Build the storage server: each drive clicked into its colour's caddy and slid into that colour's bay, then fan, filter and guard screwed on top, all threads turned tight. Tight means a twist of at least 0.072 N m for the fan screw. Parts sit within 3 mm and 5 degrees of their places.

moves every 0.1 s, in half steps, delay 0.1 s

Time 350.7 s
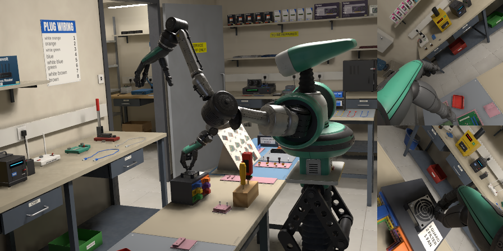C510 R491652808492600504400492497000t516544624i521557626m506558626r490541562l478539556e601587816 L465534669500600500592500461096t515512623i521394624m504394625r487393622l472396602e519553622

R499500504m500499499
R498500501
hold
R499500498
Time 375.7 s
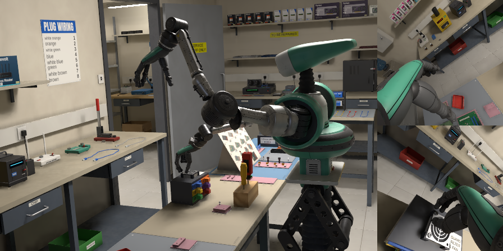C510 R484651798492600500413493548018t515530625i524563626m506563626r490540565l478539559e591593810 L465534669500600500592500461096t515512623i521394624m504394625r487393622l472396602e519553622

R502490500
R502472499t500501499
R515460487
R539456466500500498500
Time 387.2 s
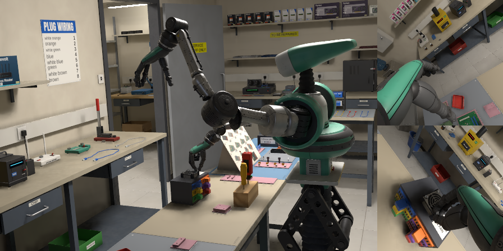C510 R500651803493600499400493498002t515536625i524555626m506551626r490540563l479539557e610590819 L465534669500600500592500461096t515512623i521394624m504394625r487393622l472396602e519553622

Rt499498500i500503500m500503500
Rt500497500i500503500m500504500
Rt500495500i500506500m500509500r500500501l500500501
Rt500497500m500509500r500500502l500500502
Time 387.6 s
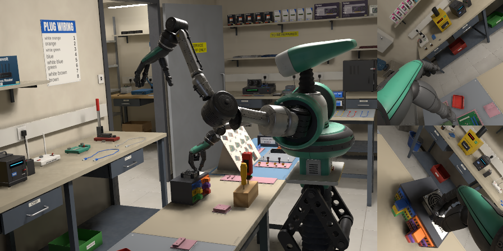C510 R500651803493600499400493498010t515533625i524559626m506557625r490540563l479539557e610590819 L465534669500600500592500461096t515512623i521394624m504394625r487393622l472396602e519553622

Ri500503500m500506500
Rm500502500r500500502
R500494500
R500486500m500499500
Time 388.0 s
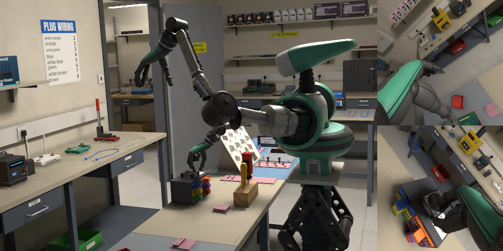C510 R500651803494600499400494498016t515531625i524562626m506563625r490540566l478539559e610590819 L465534669500600500592500461096t515512623i521394624m504394625r487393622l472396602e519553622

R500476500
R500472498
R502476499
hold
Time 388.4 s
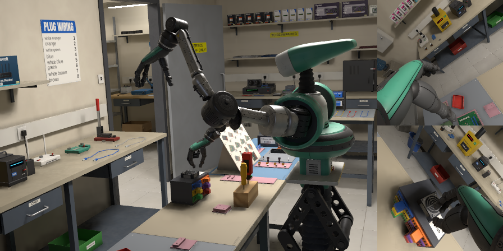C510 R501646803493600499400493497016t514531625i524562626m506562625r490540566l478539559e611588819 L465534669500600500592500461096t515512623i521394624m504394625r487393622l472396602e519553622

R500496502
hold
hold
Rt500499500i500502500m500501500
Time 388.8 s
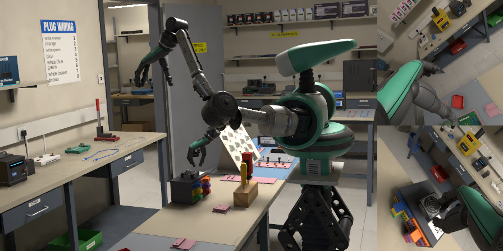C510 R500646803493600499400493498016t514531625i524562626m506562625r490540566l478539559e611588819 L465534669500600500592500461096t515512623i521394624m504394625r487393622l472396602e519553622

Rt500490502i500513503m500507502r500499505l501499502
Rt500475502i499528502m500522503r499501525l501497515
Rt500464500i498536499m499533502r496527550l499510538
Rt501467496i497530495m498532499r495561548l494542546
Ri498517496m498524497r498560528l492564527
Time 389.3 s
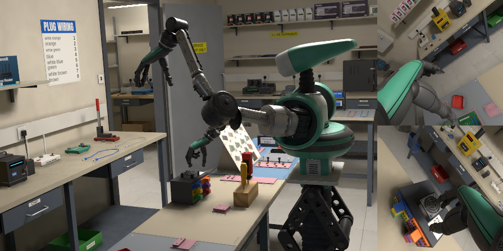C510 R501646803493600499400493498076t514502626i523595627m506589629r488551607l479540588e611588819 L466534669500600500592500461096t515512623i521394624m504394625r487393622l472396602e519553622

Rr501536506l492553505
Rr502515498l499524495
Rr501508499l501508496
R513494497500494500500t500508501i500494501m500495499r500496499l502493503
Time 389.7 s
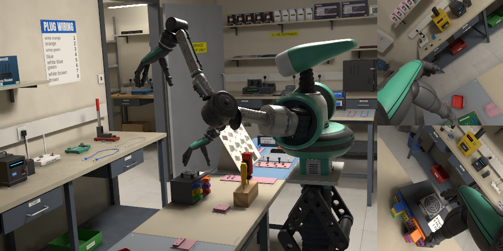C510 R500646803493600499400493498096t515489623i521606624m504606626r488603622l472600605e611588819 L465534669500600500592500461096t515512623i521394624m504394625r487393622l472396602e519553622

R534486496500482498500t500514501i500488501m500489499r500489500l500493503
R559476493500468498500t500517502i500488501m500488500l500494503
R580466490500456498500t500513501i500488500m500487501r500489500l500494502
R597460488501446496500t500506500i500490500m500488500r500490500l500493502
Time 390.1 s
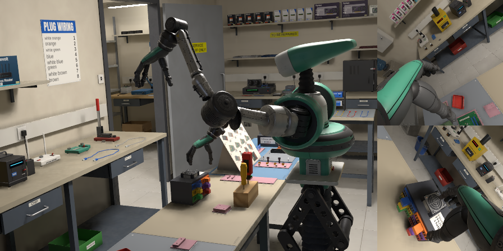C510 R509642802494600499402494481076t515504625i521593626m504595625r488594622l472594607e620585822 L465534669500600500592500461096t515512623i521394624m504394625r487393622l472396602e519553622

R608456486501438496500t500504500i500496500m500495500r500496500
R613454483501436496500t500499500i500501500r500497500
R615454484501436496500t500510500i500496500m500498500l500499500
R610456485501438494500t500501500i500498500
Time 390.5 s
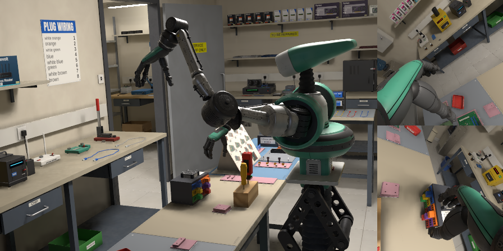C510 R532633799497600499419496442065t515508625i521587626m504587625r488587622l472587609e636579823 L466534669500600500592500461096t515512623i521394624m504394625r487393622l472396602e519553622

R600458484501442496500t500508500i500496500m500497500
R587464487501450496500t500496500i500500499m500499500
R575470489501458496500i500500499
R560474491501466496500i500501500
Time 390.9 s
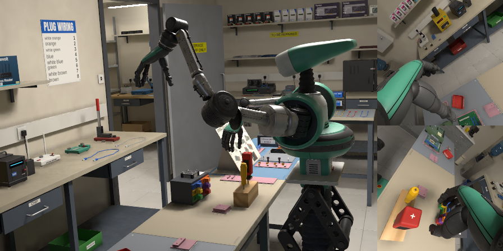C510 R552625797498600500447499415057t515512625i521583625m504584625r488585622l472587609e646574821 L466534669500600500592500461096t515512623i521394624m504394625r487393622l472396602e519553622

R546480494500474498500
R531488497500482498500
hold
R502498499
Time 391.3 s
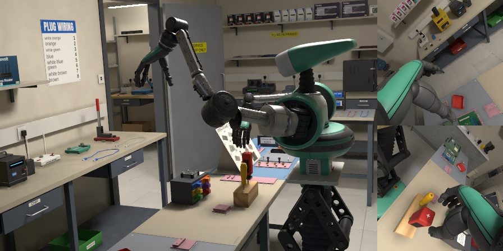C510 R560622796499600500462500408060t515509625i521584625m504584625r488585622l472587609e650572820 L466534669500600500592500461096t515512623i521394624m504394625r487393622l472396602e519553622

hold
hold
R504524499
R507550497500498500500
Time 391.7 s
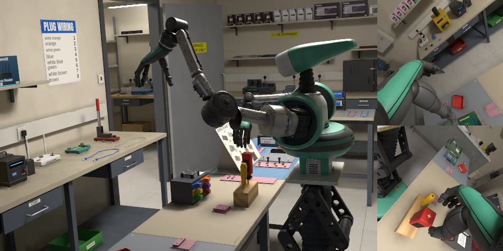C510 R560622795499600500462500408060t515509625i521584625m504584625r488585622l472587609e650572820 L465534669500600500592500461096t515512623i521394624m504394625r487393622l472396602e519553622

R509572496
R507582497
R504578499500500498500
R500566498
